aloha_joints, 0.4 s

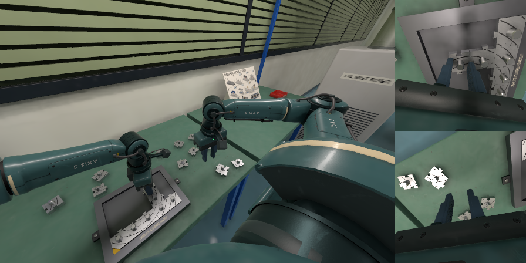R joints 81 80 -82 128 -92 90 -123, 341 -321 112, 1 0 -100, 16 99 0, 28. L joints 93 -5 -108 78 -83 73 -29, 417 -95 40, -1 1 -100, -94 35 1, 28. Torso joints 403. Base. Camera 96 -56 496, 62 -52 -59, -64 -77 0
[1.618, -0.081, -1.890, 1.369, -1.446, 1.273, -0.512, 0.26, 1.415, 1.391, -1.434, 2.231, -1.610, 1.573, -2.139, 0.26, 0.403, 0.000, 0.000, 0.000]

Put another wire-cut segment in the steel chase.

[1.667, -0.035, -1.858, 1.425, -1.420, 1.306, -0.497, 0.26, 1.415, 1.390, -1.433, 2.231, -1.609, 1.574, -2.138, 0.26, 0.403, 0.000, 0.000, 0.000]
